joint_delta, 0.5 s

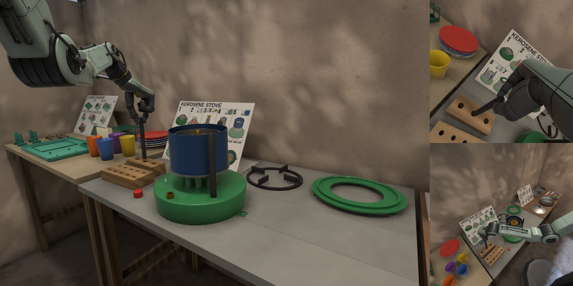R joints -58 32 72 -25 -75 42, 505 551 221, 1 0 -100, 96 28 1, 2, tips 20 40 148, 21 71 150, 8 52 82, -14 49 73. Torso joints 778. Base. Camera 169 -381 357, 58 78 -25, 80 -60 -3

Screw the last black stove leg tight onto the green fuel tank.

R592366766659442214498t502514496i502486495m500500494r500502495 B500500500
